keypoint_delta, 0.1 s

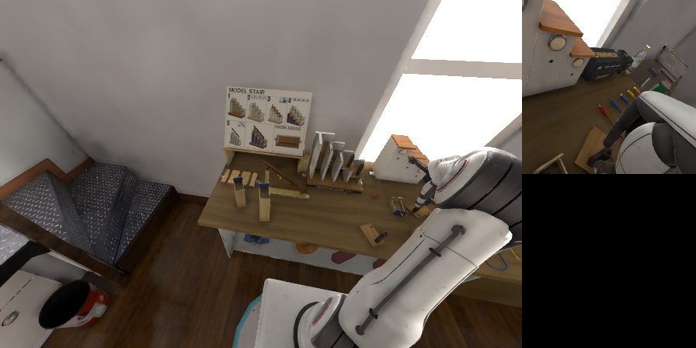R 724 645 449, 1 100 0, 97 0 24, 12, tips 22 42 176, 22 90 178, 9 61 105, -14 57 94, -30 55 85. Base. Camera 719, 0 71 70, 100 0 0

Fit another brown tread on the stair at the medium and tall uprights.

R500510501505501501495501499t499503500i500494500m500500500r500500499l500500500 B500500500
